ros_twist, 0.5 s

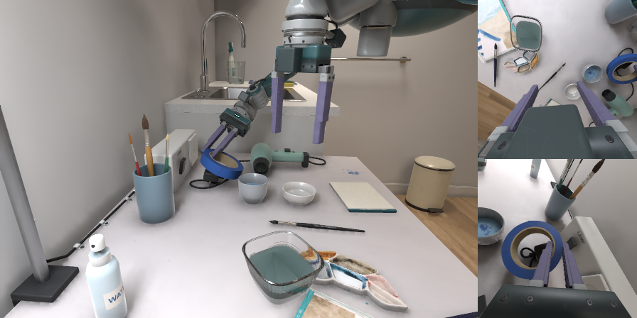R 232 -325 829, 82 8 -56, 34 -86 37, 19. L 237 -48 943, 0 0 -100, 0 -100 0, 80. Camera 612 234 1057, -61 -71 -34, -76 65 1

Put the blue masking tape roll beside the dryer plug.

right_twist: {linear: {x: 0.000, y: 0.004, z: -0.038}, angular: {x: -0.08, y: -0.09, z: 0.01}}
right_gripper: {position: 0.029}
left_twist: {linear: {x: 0.000, y: 0.000, z: 0.000}, angular: {x: 0.00, y: 0.00, z: 0.00}}
left_gripper: {position: 0.080}
